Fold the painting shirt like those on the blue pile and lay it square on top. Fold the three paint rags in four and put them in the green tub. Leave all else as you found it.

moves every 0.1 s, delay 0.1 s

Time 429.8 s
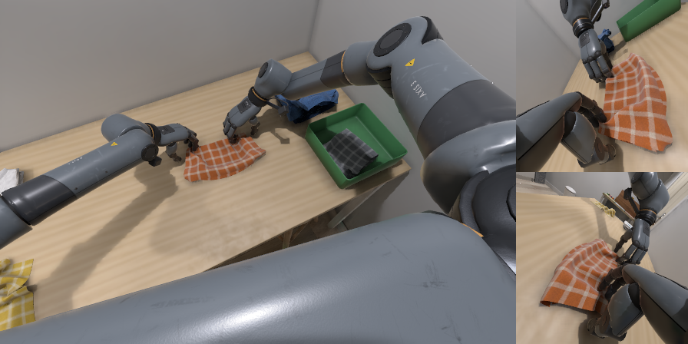C563 R489664364500600500407500464049t517515624i527583623m506578624r485578621e559563327 L444662349500600500435500424041t517482624i526425624m506424624r485424621e391585255

R503501501 L497500498
R504502501i500498501 L498501498
R504502501i500498501 L498501498
R504502501 L498501498
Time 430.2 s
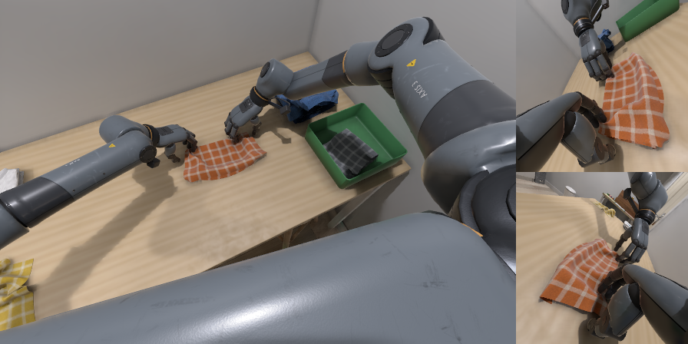C563 R490664364500600500407499464047t517515624i527580624m506578624r485578621e560563327 L443662348500600500435500424041t517482624i526425624m506424624r485424621e391585254

R504503501i500497500 L498501498
R504503501i500496500 L500501499
hold
Lm500501501
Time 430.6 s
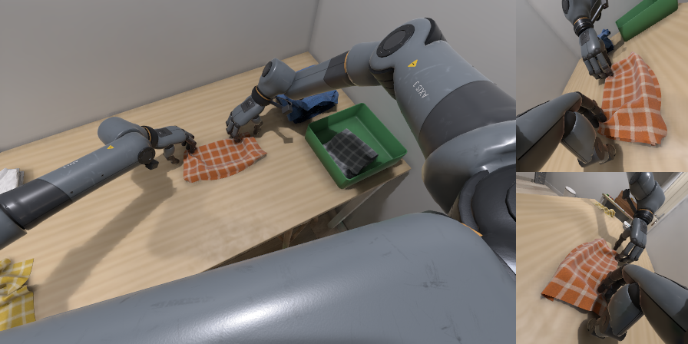C563 R491664365499600500407499464047t517515624i526579625m506578624r485578621e561563327 L443662348500600500435501424040t517482624i526425624m506425624r485424621e390585254

Ri500497499 L500500500
R501501500i500497499 L500499500
R501496500 L500493500
R500488501 L500486500
R499480500500502500500i500501500 L499480500
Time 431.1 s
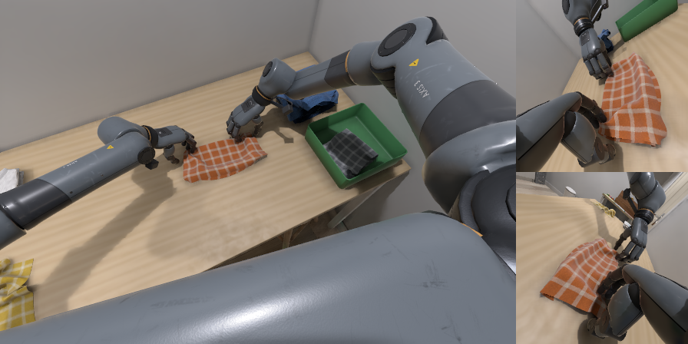C563 R492664365500600500407499464046t517515624i526576624m506578624r485578621e561562327 L443661347500600500435500424040t517482624i526425624m506425625r485424621e390585253

R499476498500505500500i500502500 L499477500500501500500
R502476498500510500500 L500476500500502500500
R503478497500515500500 L501478500500503500500
R505479494500517500500 L500481499499503500500
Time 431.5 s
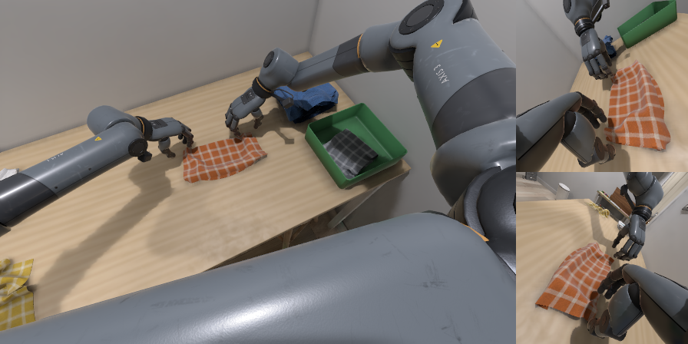C563 R492653364500600500403500474046t517515624i526577624m506578624r485578621e568551327 L442651347500600500433501426040t517482624i526425624m506425625r485424621e387579253

R506480491501517500500 L500482499499503500500
R507482489501516500500 L500482499500503500500
R509484487500516500500 L500484498500502500500
R511486486500517500500 L500488498500502500500
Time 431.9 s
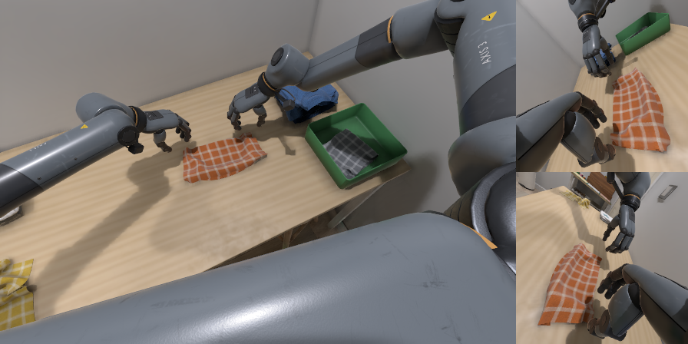C563 R495645360501600501400501499046t517515624i526578624m506578624r485578621e577541325 L442643347500600500430500429040t517482624i526425624m506425625r485424621e385575253

R511488485500516500500 L500491498500503500500
R510492487500513501500 L499493499
R508495490500509501500 L499496499499502500500
R504498494500505500500 L500498499
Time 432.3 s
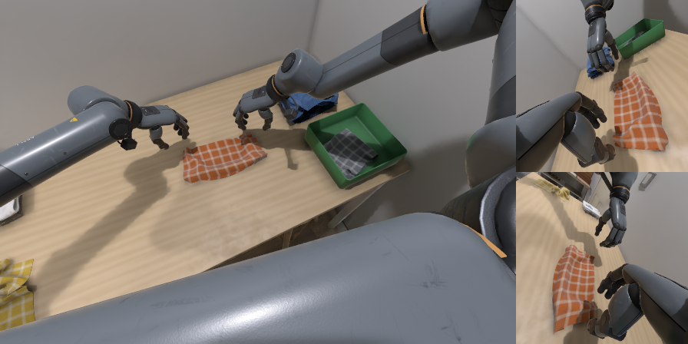C563 R499640355501600501402500519046t517515624i526578624m506578624r485578621e582535322 L442640346500600500428500431040t517482624i526425624m506425625r485424621e384574253

L500500500500500500500
hold
hold
hold
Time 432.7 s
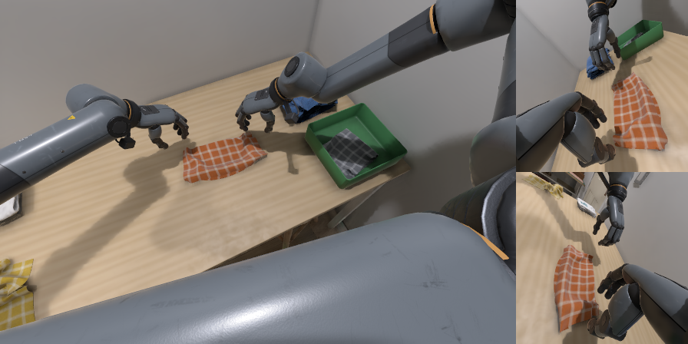C563 R500640354501600501403500523046t517515624i526578624m506578624r485578621e584533321 L442639346500600500427500431040t517482624i526425624m506425625r485424621e384574253

R501500500
hold
R501500499
hold
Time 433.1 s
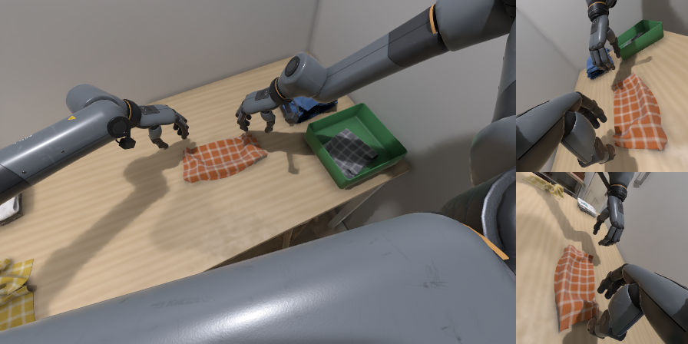C563 R500640354501600501403500523046t517515624i526578624m506578624r485578621e583533321 L442639346500600500427500431040t517482624i526425624m506425625r485424621e384574253

hold
hold
R500500499500502500500m500499500r500496500 L501499501500501500500m500501499r500503500
R500500498500504500500t500507499i500497500m500498500 L501499502500502500500t500493499i500503500m500503499
R500500496500505500500t500502500i500499500r500498500 L501500503500503500500t500498500i500501500m500502500
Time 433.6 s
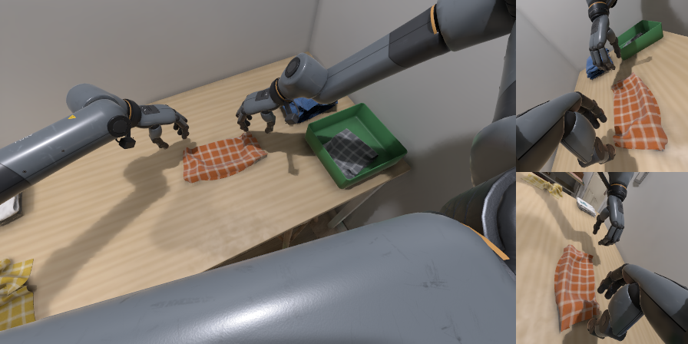C563 R500640353501600501403501525046t517515624i526577624m506578624r485577621e584533321 L442639346500600500427500432039t517481623i526425624m506426624r485426621e384574253

R500500495500507500500t500505500i500498500r500499500 L501500503500503500500t500496500i500502500m500501500
R500500495500509500500t501513498i499493499m500495499 L502500504500504500500t501488498i499507499m500504499
R500500494500511500500t500501500i500500501m500499500 L503499505500504500500t500499500i500501500m500501500
R500500492500512500500t501509499i500495500m500496500 L503500506500505500500t500503500
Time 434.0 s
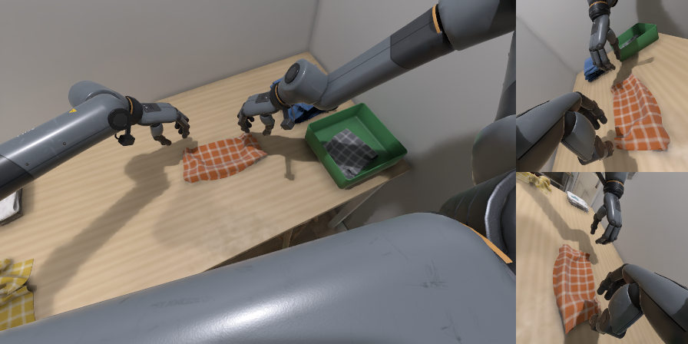C563 R500640351501600500407501536032t517525623i526573624m506574624r485575621e583531321 L443639348500600499423500436026t517473623i526430624m506429624r485427621e385574255

R499499492500513501500t499494501i500502501m500500501 L503500505500506500500t499507501m500498501
R498500492500514501500 L503500506501506500500i500499501
R498500492501515500500 L504500506501506500500
R498500491501515500500 L504501506500506500500
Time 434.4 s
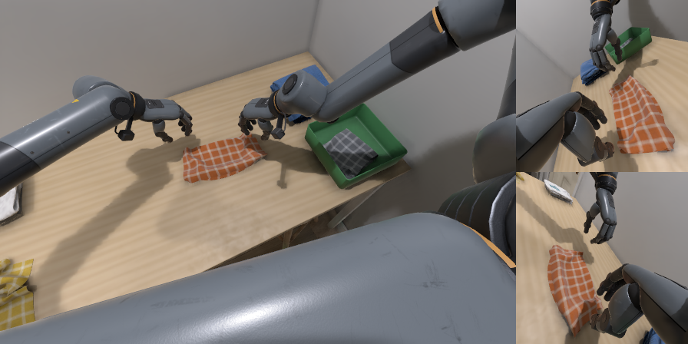C563 R500640347501600500418500557036t517521623i526574625m506573625r485575621e582528321 L445639351500600500417500444034t517478623i526427625m506428625r485427621e387574259

R498500491500515500500e499503501 L504500506500506500500
R497500492500515500500e503508501 L505500506500507500500
R497501492500515500500e504512501 L505500505500507500500
R497501492500515500500e501512502 L506500504500506500500
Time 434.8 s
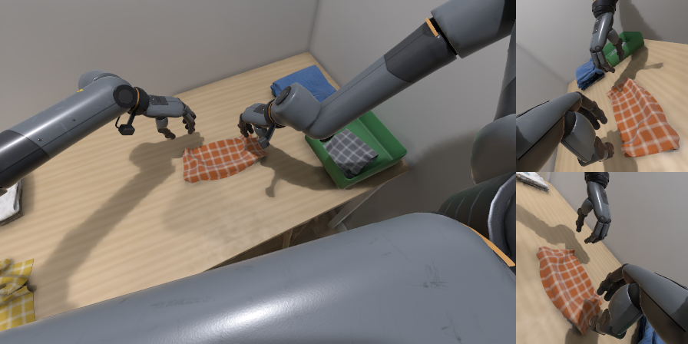C563 R499640344501600500431501572037t516520623i526574625m506574625r485575621e582530321 L447640353500600500413500451034t517478623i526428625m506428625r485427621e390575263

R497501492500515500500e501514502 L505500504500506500500
R495500493501515501500e500515503 L505500505500507500500
R495501493501515501500e499518503 L506501504500507500500
R495500494500515500500 L506501504500506500500
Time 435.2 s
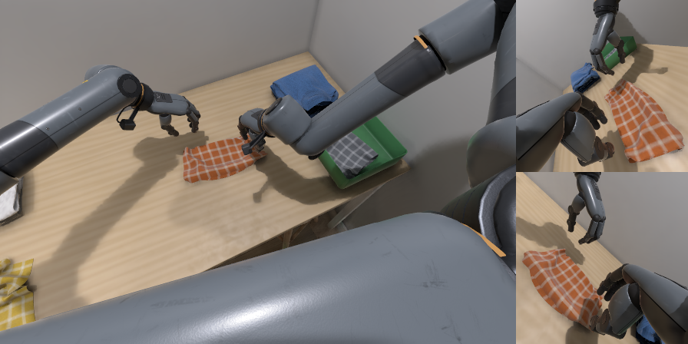C563 R497640341500600500451500587037t516520623i526574625m506574625r485575621e582538322 L449640355500600500408500461034t517478623i526428625m506428625r485427621e393575268

R495501494500515500500 L506501504500506500500
R494500495501515500500 L506500504501507500500
R494501495501515500500 L506501503500507500500
R493500496500515500500 L507501503500506500500
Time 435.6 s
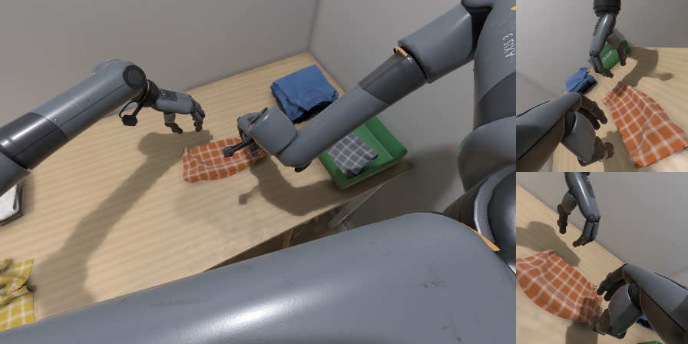C563 R495640339500600500470500595037t516520623i526574625m506574625r485575621e579540324 L451640356500600500405500469034t517478623i526428625m506428625r485427621e396576270

R493500496500515500500 L507501503500506500500
R493502497500516500500e482507507 L507502502500506499500
R492503497500516500500e479508506 L507503502500505499500
R491504496500516500500e478510506 L508504502500505500500
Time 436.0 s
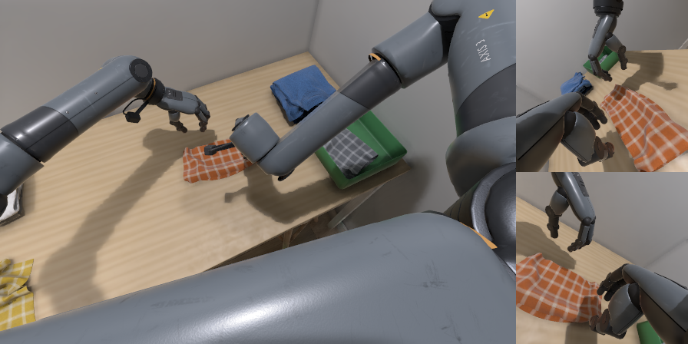C563 R492642337500600499496501600037t516520623i526574625m506574625r485575621e570545327 L455641358501600500402501479034t517478623i526428625m506428625r485427621e400577274

R492505496500516500500 L508506502500506500500
R491505497501516501500 L508506502500506500500
R491507497501516500500 L508507501500505500500
R491508495500516500500 L509508501500505500500
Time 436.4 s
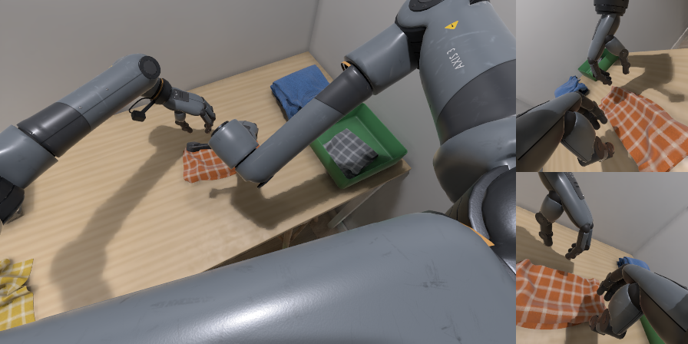C563 R489643336500600499517501599037t516520623i526574625m506574625r485575621e563549328 L458643358501600500401501486034t517478623i526428625m506428625r485427621e403578277

R490508495500516500500e480513501 L508508501500506500500
R490509496500516500500e479514500 L508509501500506500500e511500508
R490509496500516500500e479516498 L509510501500505500500
R490510496500515500500e482517497 L509509501501505500500
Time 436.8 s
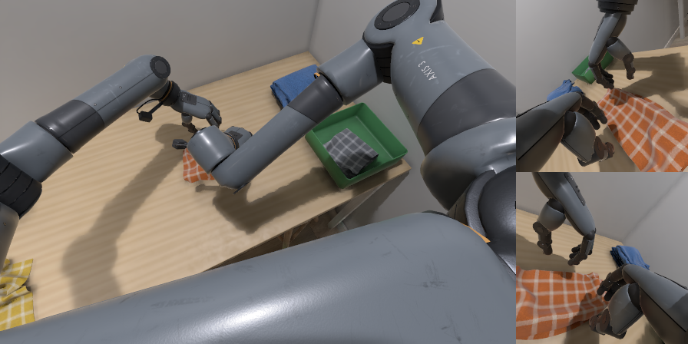C563 R484648333500600499543501590037t516520623i526574625m506574625r485575621e553558328 L462648359501600500400501495034t517478623i526428625m506428625r485427621e409579281

R491510496500514500500e483515497 L509509500500505500500
R492509496500513501500e486512497 L508509500500505500500
R492507497500512501500 L507508500500504500500
R493507498500510500500 L506507500500503500500
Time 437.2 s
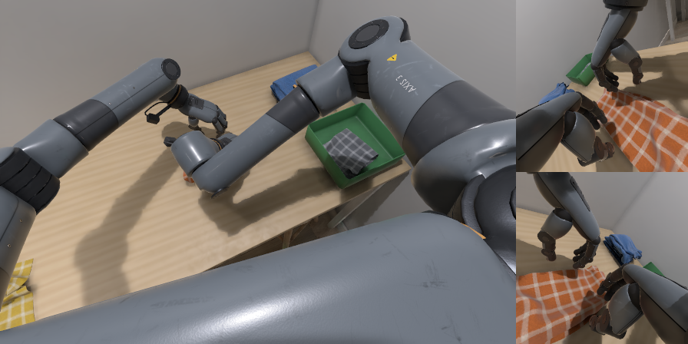C563 R481651332499600499558501581037t516520623i526574625m506574625r485575621e547562327 L465651359502600500400502502034t517478623i526428625m506428625r485427621e413580283

R494506497500509500500 L505506500500503500500
R495504498500507500500 L505505499
R497503499500505500500 L503503500500502500500
R498502499 L502502500
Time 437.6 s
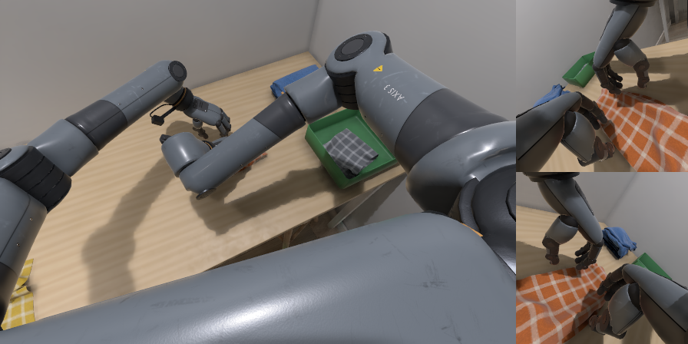C563 R478653331499600498569502573037t516520623i526574625m506574625r485575621e542567325 L467654359502600499400502506034t517478623i526428625m506428625r485427621e417581284

L501500500
hold
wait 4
R499499500
hold
